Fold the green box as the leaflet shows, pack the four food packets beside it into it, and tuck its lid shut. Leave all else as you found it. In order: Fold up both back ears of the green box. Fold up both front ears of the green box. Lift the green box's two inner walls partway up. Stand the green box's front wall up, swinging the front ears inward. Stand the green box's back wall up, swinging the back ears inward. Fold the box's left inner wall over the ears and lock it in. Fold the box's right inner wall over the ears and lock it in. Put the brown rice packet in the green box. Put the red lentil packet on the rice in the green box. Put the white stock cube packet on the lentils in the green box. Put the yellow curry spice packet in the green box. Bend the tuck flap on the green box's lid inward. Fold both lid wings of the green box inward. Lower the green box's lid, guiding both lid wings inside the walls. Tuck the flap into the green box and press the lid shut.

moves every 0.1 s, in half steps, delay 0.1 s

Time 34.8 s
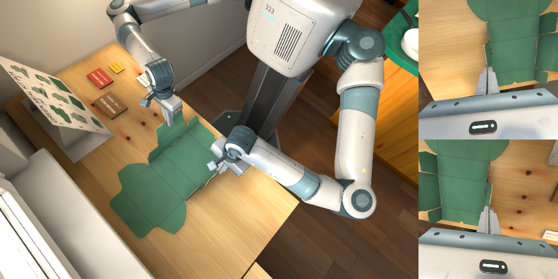C562 R479715377508599491429512569002e437656456 L530715327491599508429488569002e611661291

R440540562465500467540e505508684 L566540442533500535540
R446500554475502475540 L556500448523500527540
R459452541486500488536 L541454463512498514536
R490438516498488502500 L508438502496498508500
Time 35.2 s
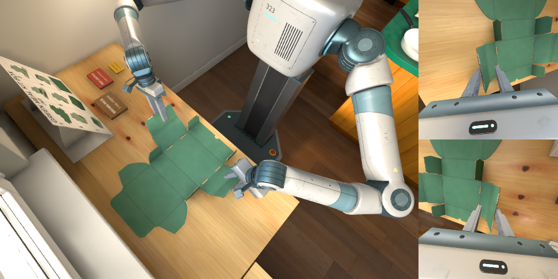C562 R470719386525594475433535565046e436657485 L540719319475594525433465565046e639662292

R522454495506474514500 L481456545482496503500
R545478477511462520500 L464488573470496503500
R553490472513458524500 L460510581462494503496
R555500470513458524500 L464530575456494505500
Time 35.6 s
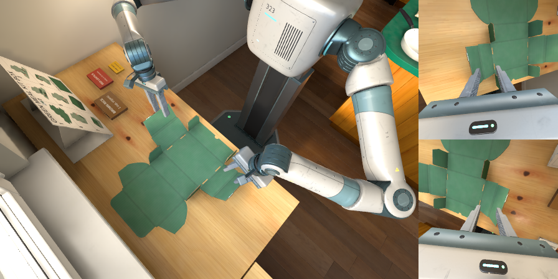C562 R472712385522596481422529555046e435653482 L537713325472595514432470567046e639660291

R555504470513458526505 L470546569454494507496
R555512470513458526500 L478562561454492507500
R553514468511458524509 L484570554454492507500
R551522467513458524500 L493578542454492507500e429580548
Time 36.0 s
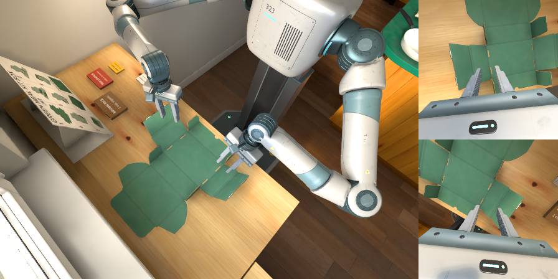C562 R481713380511599492408513537061e435654463 L532721335470595489430486570041e623670294

R547524469511460522500 L499578532456494507500e445574550
R535518479509472518500 L503556520468496505500
R518508491504484510500 L504530512482498503497
hold
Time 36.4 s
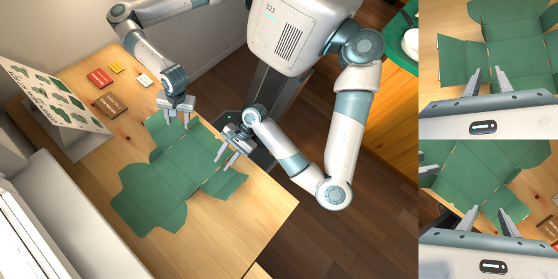C562 R488717376500600500402500518060e439655446 L532733340468589467428499570040e613682302

R502500502500498500510
hold
hold
hold
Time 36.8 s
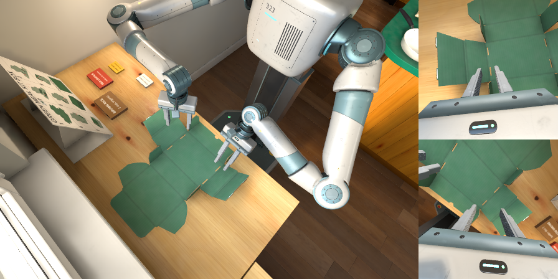C562 R488717376500600500401500516070e439655445 L532733340467588466428500569038e612683303

hold
hold
L512502510490500510500
L519508519479500519500
L529510529471500527500
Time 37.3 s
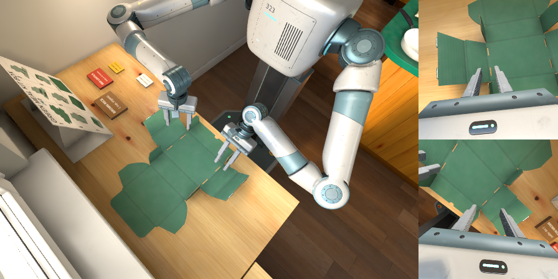C562 R488717375500600500401500516070e439655445 L532734341465586464428500569038e612684303

L531506533469500531500
L531504535469500533500e519552539
R500498500500498502500 L531502537469500533500e519552541
R498498500498490504500 L535500539469500531500e529558549
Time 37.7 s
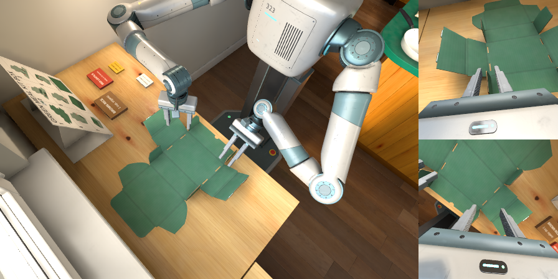C562 R488717376500600500401500516070e439655445 L537735346452572450428500569038e616692309

R496498498498482506500 L537500541473500527463e540562557
R494500498498474506500 L529498533481500517500e535548545
R494500498498470508500 L517498519492500508500e521526527
R494500498498470508500 L502496504506500492500e512506506
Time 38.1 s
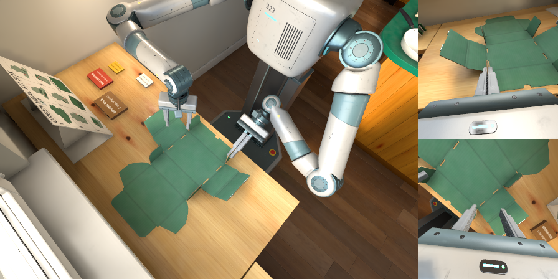C562 R487717375497600499400497506070e439654444 L542735352443557441428500569002e621701317

R494500498498470508500 L492496494521500481500
R494498496498470508500 L488492488529500473500
R494498496498470508500 L488490486533500469500
R496498498498470508500 L488490488535500467500
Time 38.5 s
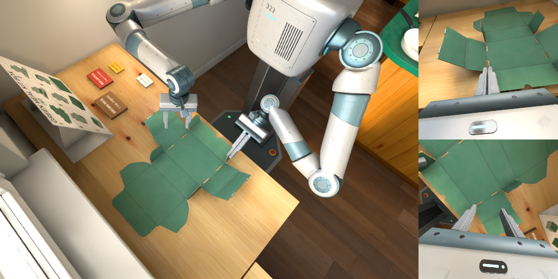C562 R486717374493600496401492489070e439653444 L541735351449569448428500570002e622701317

R496500498498470508500 L488492488535500465500e467460463
R496500498498468508500 L486492488535500465500
R496498498498468508500 L486494488535500465500
R498498498498470508500 L486496488537500465500
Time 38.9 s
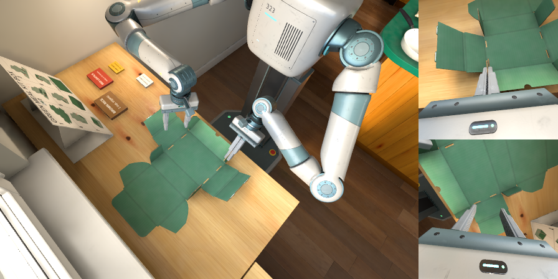C562 R485717374489599494405488472070e439652443 L539734348464586463428500570002e617695311

R498498498498470508500 L486498488537500465500e467448463
R500500498498470508500 L486500486537500465500e463436457
R498498498496470508500 L486500486537500465500e461430457
R500500500498470508500 L488502486537498465500e465442467
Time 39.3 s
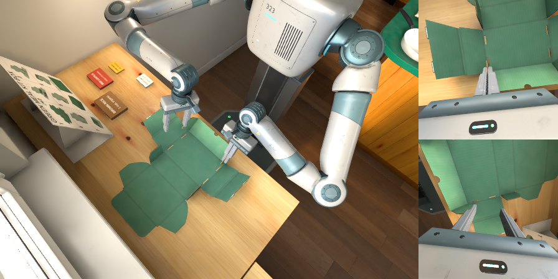C562 R485717373486599490412483456070e438651443 L536734346482597481429500570002e612688306

R500498500498470508500 L488502488535498465500e465456477
R502500500498470508500 L488504488535498465500e460458483
R502498500498470506500 L488506488535500465500e456456483
R502500502498470506500 L488508488535500465500e454464491
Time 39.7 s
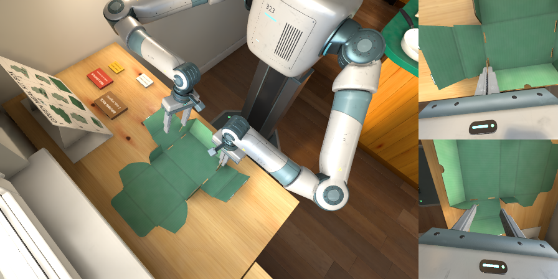C562 R485717373484598486421479442070e438649444 L534734343501600502428500570002e607679301

R502502502498470506500 L488508488535498465500e452476499
R502514502498478506500 L488508490535498465500e446478502
R502526500 L488510490535500465500e442476504
R502536500 L488512490533500467500e440480508
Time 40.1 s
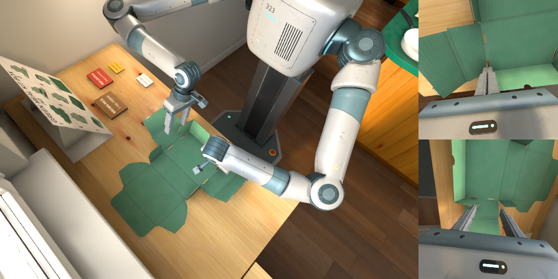C562 R485719373483597483432476431070e437649445 L532736341523594524428500570002e598673300

R502536500 L490514490531500469500e438486514
R504534500 L494508494523500477500e452490513
R506530498 L498504498512500486524
R508522498 L500498500504500496500
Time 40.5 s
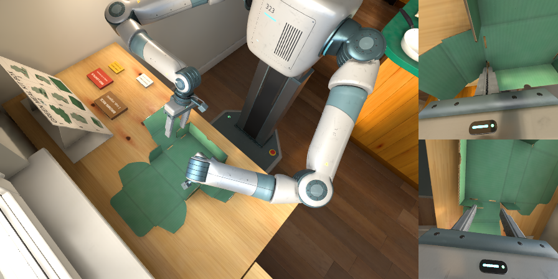C562 R485725373483597483433475430070e438652446 L530738339536586537428500570002e591672301

hold
hold
L496498496
L477486475
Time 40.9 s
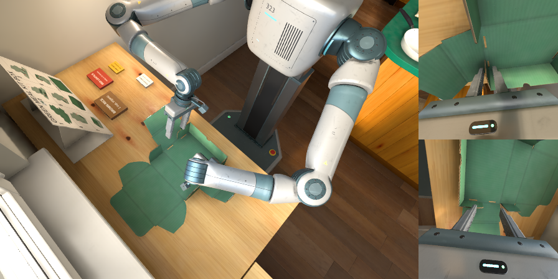C562 R485725372483597483433476430069e438653445 L530738339536585538428500570026e589671301

L451474451498500502504e454454497
L428468424e432438502
L413472407496500504510e418438512
L407486401e403454531
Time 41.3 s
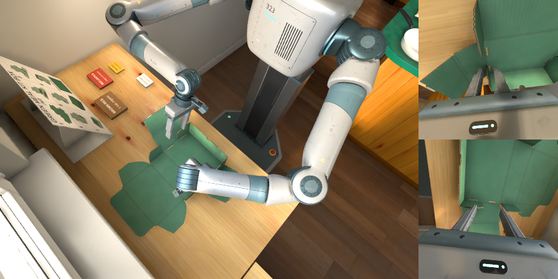C562 R485725372483597483433476430069e438653445 L522735331536586537428500570036e584666301

L405498401496500504500
L415512411496500504500
L426518424
L450516447
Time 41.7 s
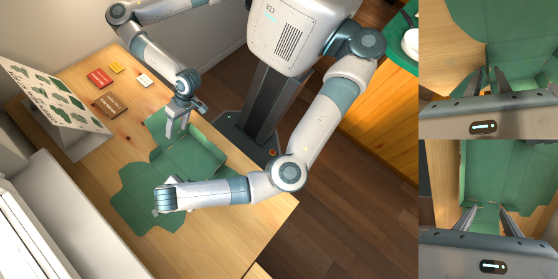C562 R485725372483597483433476430069e438653445 L507735315535586537428499569036e568659307

L473510471
hold
L500502496496500502500
hold
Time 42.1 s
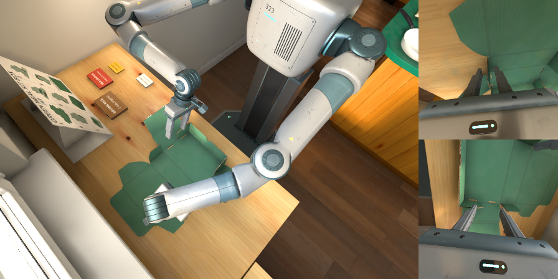C562 R485725372483597483433476430069e438653445 L502737310534587536428499569036e557658315

hold
L498498502
L494498504
hold
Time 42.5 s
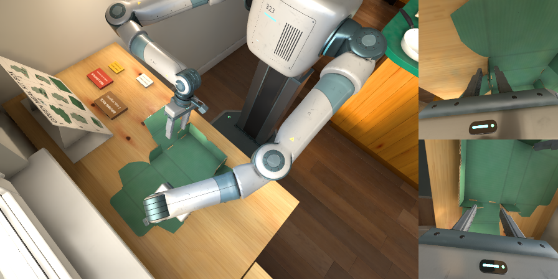C562 R485725372483597483433476430069e438653445 L502737310534587535428500569036e557658314

hold
hold
L502498502500500500464
hold
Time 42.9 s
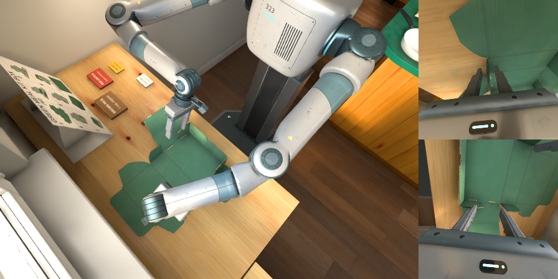C562 R485725372483597483433476430069e438653445 L501737310534587535428500569034e556657315

hold
hold
L504496502498500502500
L504494502494500506500
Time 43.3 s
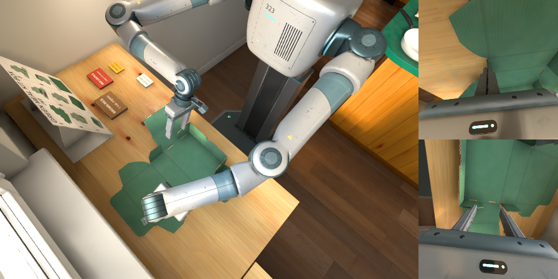C562 R485725372483597483433476430069e438653445 L501737310534587535428500570002e556657316

L506492504488502512500
L508490506484504516500
L510490506481504519500
L512488508477504523500e578492444
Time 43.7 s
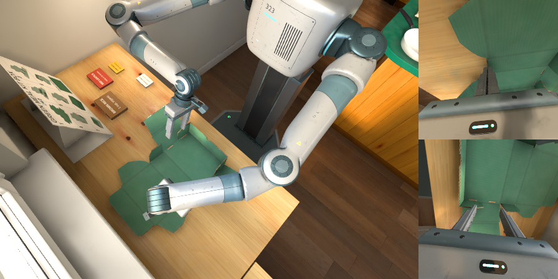C562 R485725372483597483433476430069e438653445 L501736311529591528429501571002e562657310

L514486510471502529500
L518484515467502533500
L520484517467502535500
L521486519467502535500
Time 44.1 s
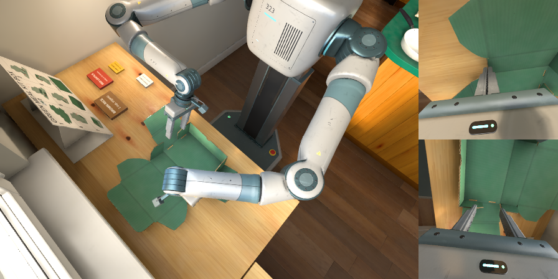C562 R485725372483597483433476430069e438653445 L503733312512599510430501571002e580655299

L521488519467502535500
L521490519467502535500
L523492521467502535500
L523494521467502535500
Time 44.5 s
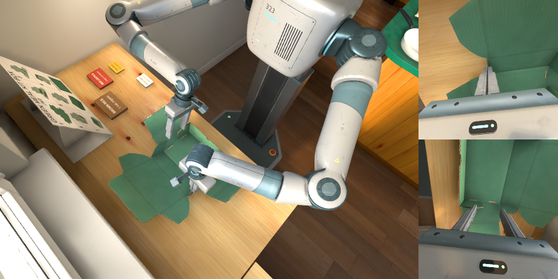C562 R485725372483597483433476430069e438653445 L506731315494600493430501571002e589655295

L523496521467502533500e550514489
L523500521467502533500e542520495
L523502523467502533500
L525504523467502533500
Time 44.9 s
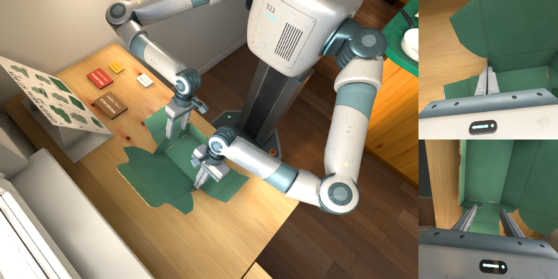C562 R485725372483597483433476430069e438653445 L509729318474593474430500571002e599658292

L525506523467502531500
L523510521469500531500
L523512521469500529500
L523514521469500529500e521556521
